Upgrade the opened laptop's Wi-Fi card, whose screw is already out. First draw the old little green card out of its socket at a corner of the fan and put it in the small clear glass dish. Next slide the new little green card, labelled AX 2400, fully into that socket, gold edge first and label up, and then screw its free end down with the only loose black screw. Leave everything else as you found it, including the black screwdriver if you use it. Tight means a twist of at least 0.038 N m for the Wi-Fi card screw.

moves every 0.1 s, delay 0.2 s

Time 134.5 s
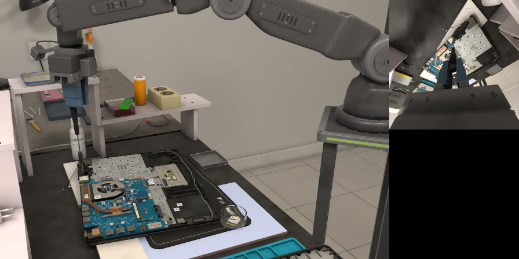C522 R435572464500600500531500595012

R499506499499547500500
R499506499499548500500
R499506499499547500500
R498507498500547500500
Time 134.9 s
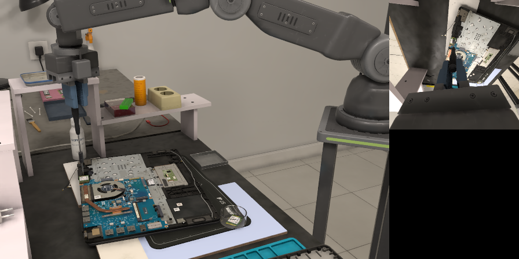C522 R435572463500600500571500570013

R498507498500548500500
R498507500499548500500
R498507500499547500500
R498507500499547500500
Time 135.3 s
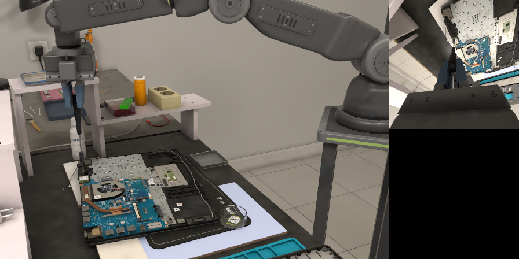C522 R435572463500600501599500510013

R497507499500548500500
R499507501499548501500
R498508501499548501500
R498507501499548501500
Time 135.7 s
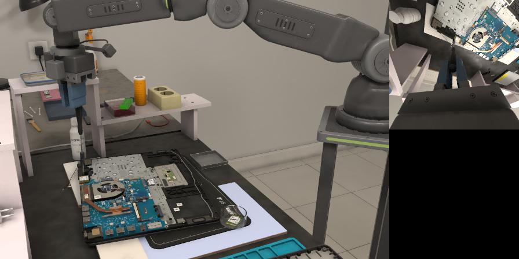C522 R434572463500600500584500446012

R497508500500547500500
R499508500500547501500
R499508503499548501500
R499507503499548501500
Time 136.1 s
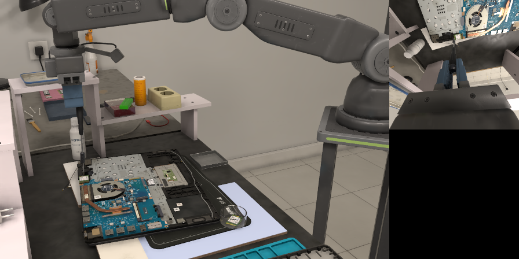C522 R434572464501600500524500403012

R499507501500548501500
R499508500501547501500
R500508502500547501500
R500507502500548501500
